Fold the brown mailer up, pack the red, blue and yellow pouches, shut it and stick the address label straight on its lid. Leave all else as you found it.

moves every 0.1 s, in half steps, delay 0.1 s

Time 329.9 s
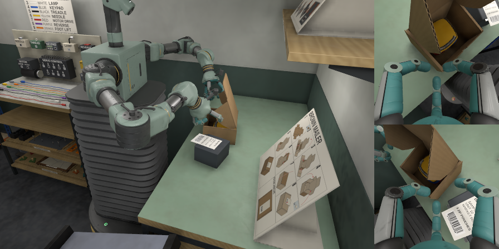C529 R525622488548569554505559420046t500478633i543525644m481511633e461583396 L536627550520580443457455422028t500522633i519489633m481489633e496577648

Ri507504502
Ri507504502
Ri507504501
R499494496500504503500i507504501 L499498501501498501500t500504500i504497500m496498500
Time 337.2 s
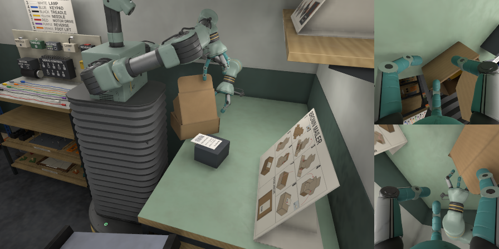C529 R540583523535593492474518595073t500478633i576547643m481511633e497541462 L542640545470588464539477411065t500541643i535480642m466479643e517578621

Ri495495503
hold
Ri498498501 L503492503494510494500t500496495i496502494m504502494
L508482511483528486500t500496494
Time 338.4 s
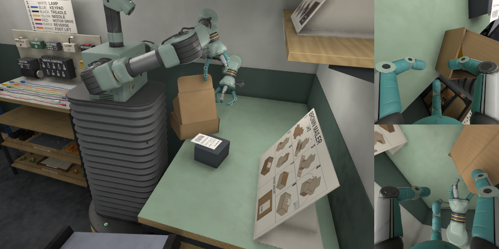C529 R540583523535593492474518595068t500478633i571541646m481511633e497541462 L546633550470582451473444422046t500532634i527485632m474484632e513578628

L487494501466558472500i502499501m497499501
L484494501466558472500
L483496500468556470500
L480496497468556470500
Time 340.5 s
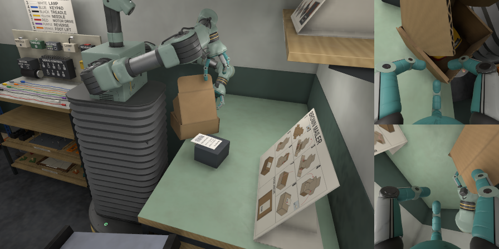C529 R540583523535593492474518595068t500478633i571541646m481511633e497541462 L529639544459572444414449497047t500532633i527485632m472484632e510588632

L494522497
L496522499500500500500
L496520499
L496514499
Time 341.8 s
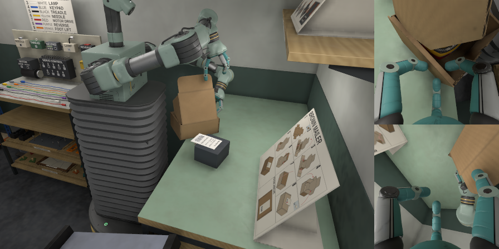C529 R540583523535593492474518595068t500478633i571541646m481511633e497541462 L528645543458572444414448497036t500525633i523487632m477487632e509592631

Lt500497500i496502500m504502500
Lt500498500i496503500m504502500
Lt500497500i496503500m504502500
Lt500502499i496503500m504502500
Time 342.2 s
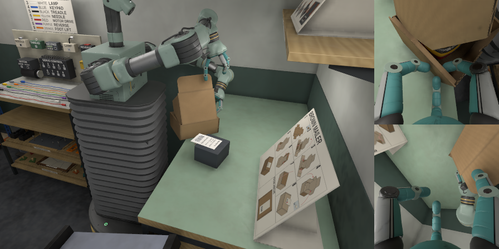C529 R540583523535593492474518595068t500478633i571541646m481511633e497541462 L529645543458572444414448497027t500522633i518489633m482489632e509592631

Lt500502499i496503500m504503500
Li496503499m504503500
Li496503500m504503500
Li496503500m504503500
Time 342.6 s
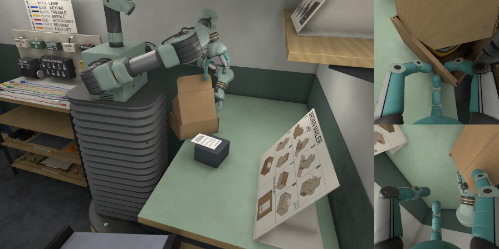C529 R540583523535593492474518595068t500478633i571541646m481511633e497541462 L529645544458572444414448497021t500524633i514491633m487492633e509592631

Li496503500m504503500
Li495503500m505503500
Li495503499
Li495503499m505503499
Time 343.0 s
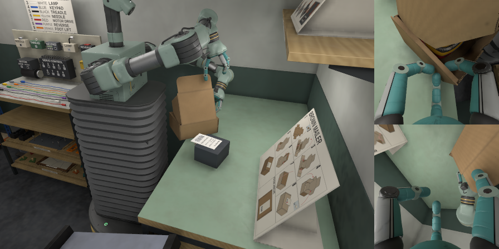C529 R540583523535593492474518595068t500478633i571541646m481511633e497541462 L528645543459572444414448497017t500526634i510493633m490494633e509592631

Li495504499m505504499
Lm505504499
Lt500492497i496504496m505504496
Lt500483491i486509486m514509486
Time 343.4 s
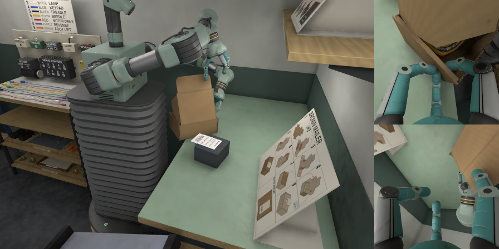C529 R540583523535593492474518595068t500478633i571541646m481511633e497541462 L529645543459572444414448497012t500527634i507495634m493495634e509592631

Lt500476485i479513476m521513475
Lt500476483i478513475m522514474
Lt500477484i477513476m522514476
Lt500480487
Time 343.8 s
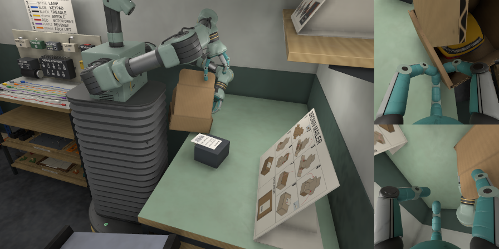C529 R540583523535593492474518595068t500478633i571541646m481511633e497541462 L529645543459572444414449497005t500518630i506496631m495495631e509592631

Lt500483490i477514476
Lt500483489m523515475
Li478514475
Lm523515474
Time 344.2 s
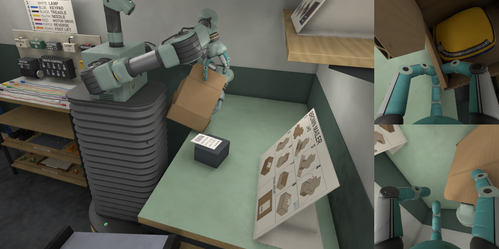C529 R540583523535593492474518595068t500478633i571541646m481511633e497541462 L529645543459572444414449497005t500518631i505496632m495496632e509592631

hold
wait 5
R497494472503500500500 L513496499500498500500
R497490446507500499500 L528494497499496499500
R500490424510502499500 L540492497497494497500
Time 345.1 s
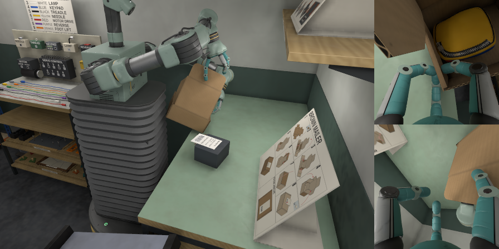C529 R540582521535593493474517595068t500478633i571541646m481511633e496541458 L530645544459572444414449497005t500518631i505496632m495496632e510592630

R502494419511502497500 L541492496497492497500
R503502424513504499500 L540492497497486497500
R503508432514504497500 L540492500499482496500
R505514436514504497500 L541492504500478494500
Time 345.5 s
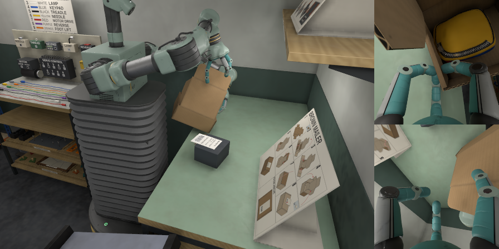C529 R541582508536593499475511596068t500478633i571541646m481511633e494545444 L537645543464571440414450493005t500518631i505496632m495496632e510592629

R506518438514504497500 L540492506500476494500
R507520436514504497500 L538492504501474493500
R507522436514504497500 L534494503501470493500
R509524438516504496500 L528494503503470492500
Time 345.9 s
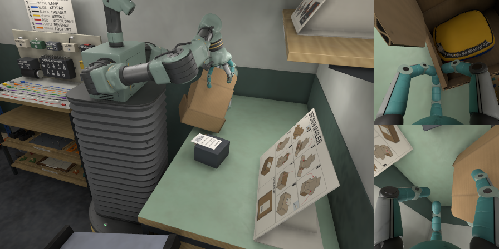C529 R542585499537593505477504597068t500478633i571541646m481511633e492550435 L544644544474573437414453482005t500518631i505496632m495496632e510591631

R507526442517504497500 L524494504501468490500
R510530448517506497500 L521494504501468490500
R510532453517504497500e480566455 L521494504501466490500
R510534459514504497500 L516494501503468492500
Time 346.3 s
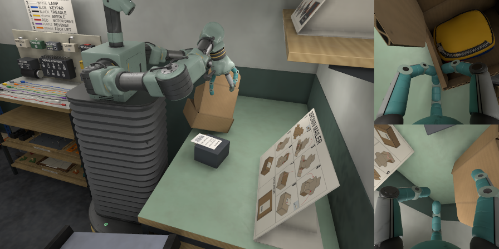C529 R544590489539591513480495598068t500478633i571541646m481511633e488559424 L550644545490575434416458465005t500518631i505496632m495496632e507591634

R510536462514504497500 L510496501504468490500
R510536465514504497500 L504494501504468490500
R511538466516504496500 L501494501506468492500
R511540469516504496500 L500494500506468492500
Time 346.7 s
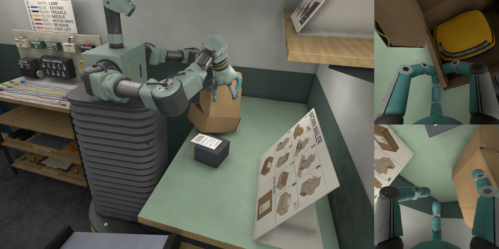C529 R547597482541589521482485597068t500478633i571541646m481511633e484572416 L553644545509577436423465447005t500518631i505496632m495496632e504591639

R510538470516504496500 L499496499507468490500
R510536473514504497500 L497496497507470490500
R507528479511504497500 L497496497509470489500
R503518486 L497496497510470490500
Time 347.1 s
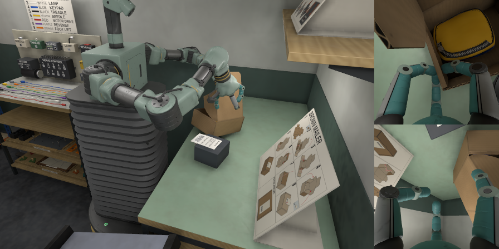C529 R549603478543586527484478596068t500478633i571541646m481511633e481579413 L554644545523578442431471434005t500518631i505496632m495496632e503590639

R500506492504502499500 L494498497510468490500
L493498496510468490500
R497498500 L493498496510468490500
L494500497513470490500
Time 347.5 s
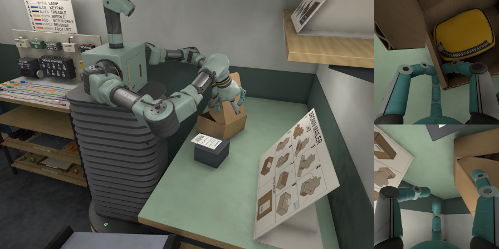C529 R550606476544585529485475596068t500478633i571541646m481511633e479582411 L553644545539580454445480419005t500518631i505496632m495496632e505591637

L496500499511472492500
L497500497509480494500
hold
hold
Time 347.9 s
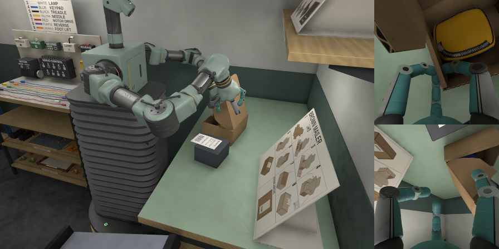C529 R550606476544585529485475596068t500478633i571541646m481511633e479582411 L553644545548580465456488411005t500518631i505496632m495496632e508591634

hold
L497496500500500500500
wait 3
R499498501
hold
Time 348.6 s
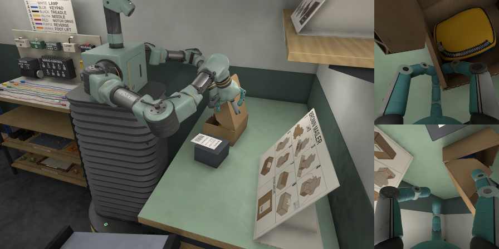C529 R550606476544585529485475596068t500478633i571541646m481511633e479582411 L553644545549580466457489410004t500518631i505496632m495496632e508591633

hold
hold
L497498500t500493502i490506498m510507498
Lt500497510i516491510m488495509
Lt500494509i517491510m487494509
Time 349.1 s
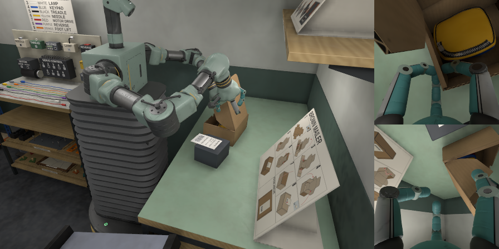C529 R550606476544585529485475596068t500478633i571541646m481511633e480582411 L553644545549580466457489410004t500518632i505496633m495496633e508591633

Lt500494507i518490508m484493508
Lt500496502i519490506m480493507
Lt500500497i519489505m478494506
Lt500514499i520489503m480496504
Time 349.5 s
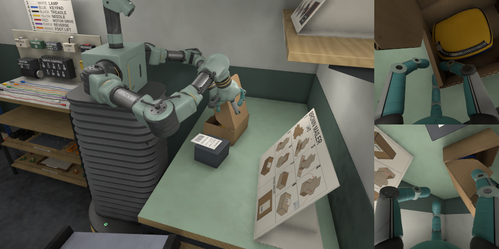C529 R550606476544585529485475596068t500478633i571541646m481511633e480582411 L553644545549580466457488410028t500513644i525486644m480487644e508591633

Lt500514498i520488501m488498503
Lt500516503i516491500m503501501
R497496500 Lt500505504i512493500m512503499
Lt500500504i508495500m514503498
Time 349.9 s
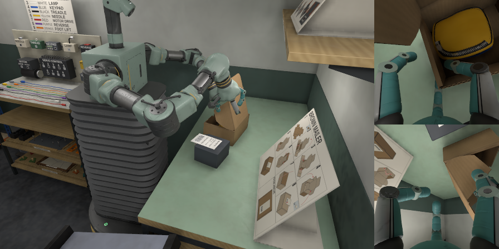C529 R550606476544585529485475596068t500478633i571541646m481511633e480582412 L553644545549580466457488410068t500530643i550471648m465484649e508591633

Lt500496503i507496501
Li506496501
Li506496500
Li507496500
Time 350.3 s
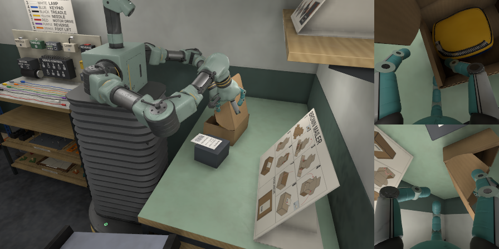C529 R550606477544585529485475596068t500478633i571541646m481511633e480582412 L553644545549580466457488410066t500527647i559466648m476486647e508591633

L497494500i507496499m501501500
R499498504 L494476500i507496499
R500498506 L493456501i506497499m502501500
R500498508 L489442503501502499500i504498499m502501499
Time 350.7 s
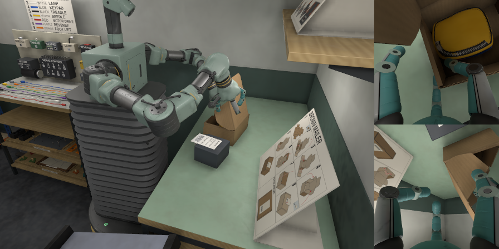C529 R550606477544585529485475596068t500478633i571541646m481511633e480582412 L553642545549580466457488410072t500527647i568461647m476486647e508590634

R500498508 L484440507506504500500m502502499
R500498508 L466454514513510504500m501501499e503454506
R500498508 L448470521521518507500
R500498508 L433486529530524510500m499500500
